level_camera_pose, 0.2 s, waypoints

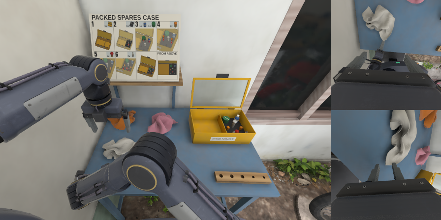R -217 650 292, 19 76 62, 23 -65 73, 36. L -194 383 333, 0 100 0, 100 0 0, 110. Base. Head 0 41. Camera 697, 0 66 75, 100 0 0
R446662323519576562523435573036 L452596333500600500600500500110 B500500500 E500500

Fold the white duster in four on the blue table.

R446663323519576562523436573036
